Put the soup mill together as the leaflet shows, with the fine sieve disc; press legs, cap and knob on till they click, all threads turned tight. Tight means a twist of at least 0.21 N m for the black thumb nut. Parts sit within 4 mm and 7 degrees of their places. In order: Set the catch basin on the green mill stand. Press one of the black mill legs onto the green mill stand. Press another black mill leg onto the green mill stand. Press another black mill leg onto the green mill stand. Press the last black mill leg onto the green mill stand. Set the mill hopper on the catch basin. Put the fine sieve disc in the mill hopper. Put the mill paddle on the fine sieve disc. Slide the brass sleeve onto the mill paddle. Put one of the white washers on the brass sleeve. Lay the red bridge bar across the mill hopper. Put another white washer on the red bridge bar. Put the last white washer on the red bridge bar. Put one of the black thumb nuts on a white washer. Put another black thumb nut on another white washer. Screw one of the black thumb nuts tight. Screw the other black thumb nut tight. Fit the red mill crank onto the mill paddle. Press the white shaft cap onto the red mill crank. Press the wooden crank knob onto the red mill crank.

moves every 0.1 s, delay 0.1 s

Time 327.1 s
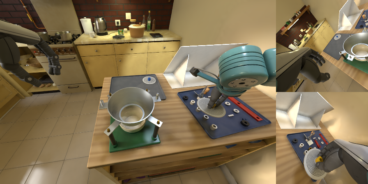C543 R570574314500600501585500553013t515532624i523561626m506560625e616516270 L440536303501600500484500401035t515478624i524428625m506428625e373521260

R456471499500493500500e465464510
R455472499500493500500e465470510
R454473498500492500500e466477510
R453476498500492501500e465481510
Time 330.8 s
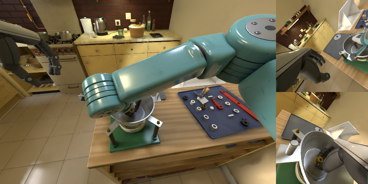C543 R493582311499600505552496585013t514532624i523561626m506560625e549519298 L440536303501600500484500401035t515478624i524428625m506428625e373521260

Rt501500500i500501500m500499500
Rt500499500m500501500
Rt500498500i499502500m500502500
Rt500498500i500502500m500502500
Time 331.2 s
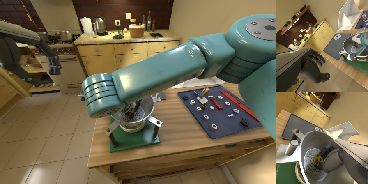C543 R493582311499600505552496585016t515531624i524563626m506561625e549519298 L440536303501600500484500401035t515478624i524428625m506428625e373521260

Rt500497500i500503500m500503500
Rt500493500i500505500m500506500
Rt500492501
Rt500492501m500504500
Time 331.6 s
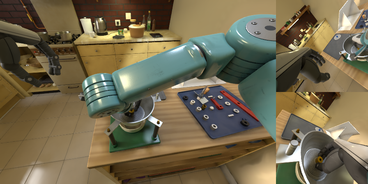C543 R493582311499600505552496585022t515529624i523566626m506565625e549519298 L440536303501600500484500401035t515478624i524428625m506428625e373521260

hold
R500495500t500499501i500498500m500499500
R501484500t501505499i500496499m500497499
R506470502t501513497i500494498m500494498e507477492
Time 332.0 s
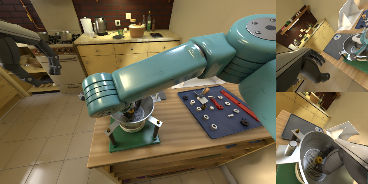C543 R493582311499600505552496585030t515523625i523568626m506568625e550518297 L440536303501600500484500401035t515478624i524428625m506428625e373521260

R514460505t501517496i499492498m500493498e515460484
R522457509499500500500t500500501i500499501m500499501e525458481
R530460513t500497501i500501501m500500501e533472485
R537467516t499493502i501503501m500502501e540483488
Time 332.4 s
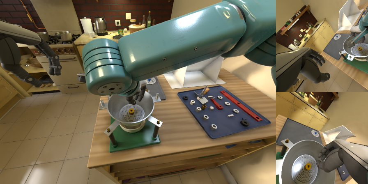C543 R498567313499600505552496585010t516537622i523561624m506562624e557505292 L440536303501600500484500401035t515478624i524428625m506428625e373521260

R543475517500500499500e542486486
R547482519e542488484
R548489520e543496486
R549495520499500499500e543504488
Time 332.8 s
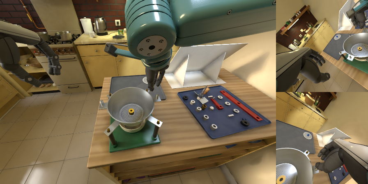C543 R516555321500600505552496585019t515530624i524564625m506564625e574499286 L440536303501600500484500401035t515478624i524428625m506428625e373521260

R549501520
R549505520
R549509519
R548512519
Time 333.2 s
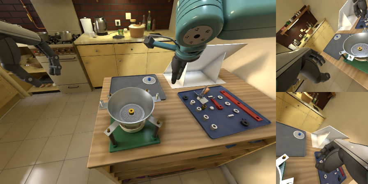C543 R537555329500600504552497586019t515530624i524564625m506564625e592502281 L440536303501600500484500401035t515478624i524428625m506428625e373521260

R547515520
R547516520500500499500
R547518519
R546520518500500499500
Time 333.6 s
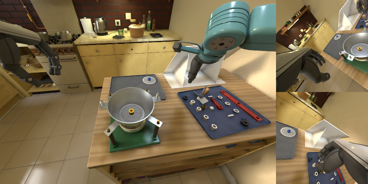C543 R557561338501600503552497586019t515530624i524564625m506564625e607511277 L440536303501600500484500401035t515478624i524428625m506428625e373521260

R545522518
R544523518e516515489
R544524518e513515491
R540523516
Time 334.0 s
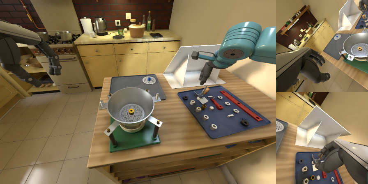C543 R576570346501600503552497586019t515530624i524564625m506564625e616520272 L440536303501600500484500401035t515478624i524428625m506428625e373521260

R534521513
R524516509
R512509505
R505503502
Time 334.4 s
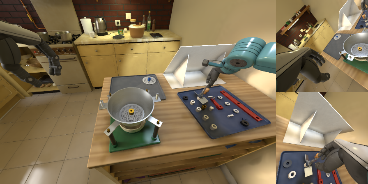C543 R591579352501600503552497586019t515530624i524564625m506564625e620526269 L440536303501600500484500401035t515478624i524428625m506428625e373521260

hold
hold
hold
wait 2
R498507506
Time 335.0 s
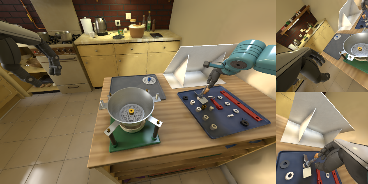C543 R592580352502600503552496586019t515530624i524564625m506564625e620526269 L440536303501600500484500401035t515478624i524428625m506428625e373521260

R497515511499501500500
R497525509
R498531504t500502500i500497500m500498500e496508508
R500529500t500504500i500495500m500496500
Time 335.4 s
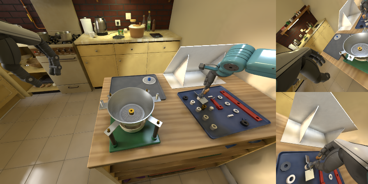C543 R591585355502600502552497585019t515530624i524564625m506564625e618528272 L440536303501600500484500401035t515478624i524428625m506428625e373521260

R500522499t500504500i500495500m500496500
R500512500t500504500i500495500m500496500
Rt500503500i500495500m500496500
Rt500503500i500494500m500496500
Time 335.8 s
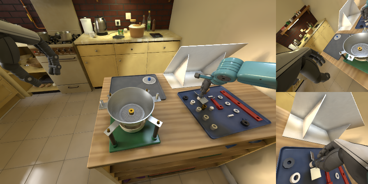C543 R591595355502600502552497585010t515534624i524559626m506560625e618531273 L440536303501600500484500401035t515478624i524428625m506428625e373521260

Rt500504500i500494500m500495500
Rt500501500i500499500m500499500
R500500500500500499500t500504499i499499499m500499499
Rt501507497i499499498m500498498
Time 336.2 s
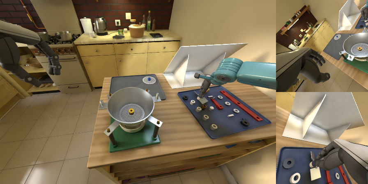C543 R591595355502600502552497585004t515536625i524553626m507557626e618531273 L440536303501600500484500401035t515478624i524428625m506428625e373521260

hold
R501498500t500507498i499496499m500495498
R500490500
R498481499500499500500
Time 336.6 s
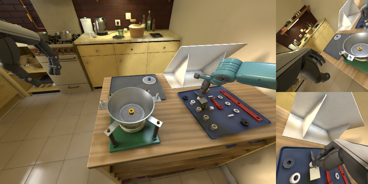C543 R591595355502600502552497585003t516538624i524554625m507557625e618531273 L440536303501600500484500401035t515478624i524428625m506428625e373521260

R490473495500494500500
R480468491500488500500
R473465488500484500500t500508498m499495498e503485490
R468464487500482500500t500510497m499494498e502484491
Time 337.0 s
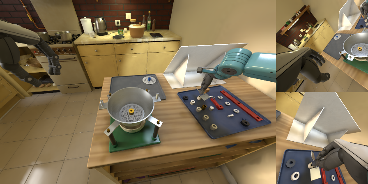C543 R587584353502600503545497589003t515537624i523552625m507557625e619527271 L440536303501600500484500401035t515478624i524428625m506428625e373521260

R466464486500482500500e500486494
R465466485499482500500e498488497
R463467484499482501500m500494497e496485498
R462469484500482501500
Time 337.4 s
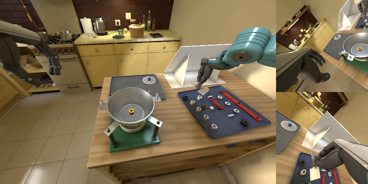C543 R573569347502600503520496598002t515538624i523553625m506556626e619521268 L440536303501600500484500401035t515478624i524428625m506428625e373521260

R462470484500482500500
R461472483499482500500
R459473483499482500500
R459475482500482500500
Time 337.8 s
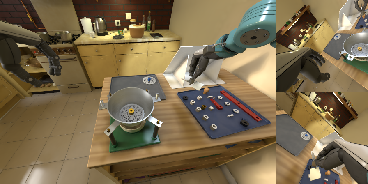C543 R557557340501600503493497600002t515538624i523553625m507556625e616516269 L440536303501600500484500401035t515478624i524428625m506428625e373521260

R458477482500483501500e487486506
R457479482500483501500e485485507
R456482482500482500500e483486509
R456485481500482500500e482488510
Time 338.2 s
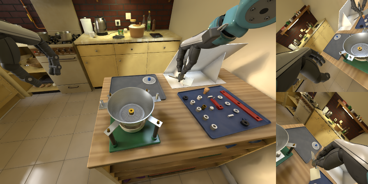C543 R539547332500600504467497594002t515538624i523553625m507556625e610509272 L440536303501600500484500401035t515478624i524428625m506428625e373521260

R455489480499482500500
R454492480499482500500
R453498480500482501500
R454505480500482501500e477497515
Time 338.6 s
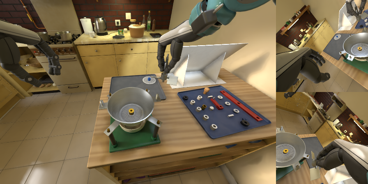C543 R519541323500600503443498582002t515538624i523553625m507556625e601505277 L440536303501600500484500401035t515478624i524428625m506428625e373521260

R456513481500482500500e477500516
R459522482500483500500e478505517
R466533485500486501500e480510517
R474540489500489501500
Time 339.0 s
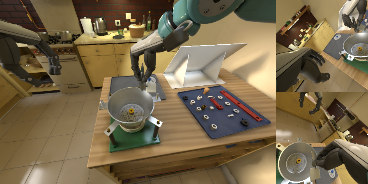C543 R500547315499600503424497565002t515538624i523553625m507556625e591505284 L440536303501600500484500401035t515478624i524428625m506428625e373521260

R484539493
R492534496500498500500
R497521498
R500510500t498506498i500499499
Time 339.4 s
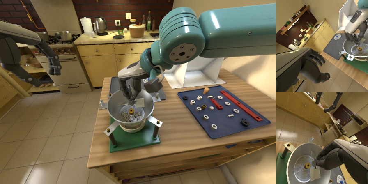C543 R492563312498600503418497556002t515538624i523553625m507556625e586511290 L440536303501600500484500401035t515478624i524428625m506428625e373521260

hold
R500501500t498507498
Rt499508497i500498500
Rt499509497m499493497
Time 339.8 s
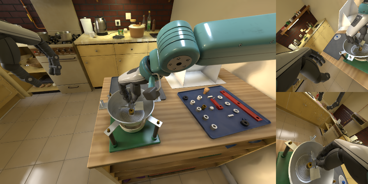C543 R492565312498600503418497556002t515537624i524553625m507556625e586512291 L440536303501600500484500401035t515478624i524428625m506428625e373521260

Rt499510497
Rm499493496
hold
hold
